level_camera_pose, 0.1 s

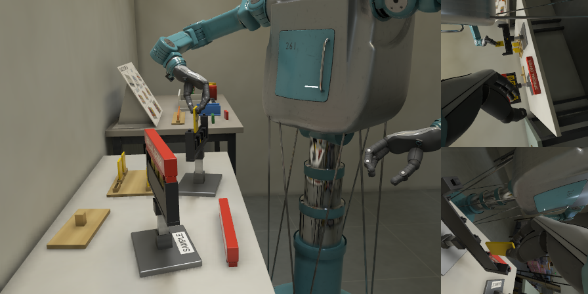R -77 198 1176, -2 86 -51, 99 -5 -12, 1, tips 15 39 124, 21 54 126, 4 55 125. L 338 272 775, -63 58 -52, 71 17 -68, 33, tips 15 -23 124, 21 -71 125, 4 -71 125. Base. Camera 1216, 0 26 97, 100 1 0
R481549544498586449599495488001t500500500i500500500m500500500 L584568444437558448571517432033t500500500i500500500m500500500 B500500500

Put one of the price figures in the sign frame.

R481550544498586448599495488000t501514495i499490496m500495498 L584568444437558448571517432034
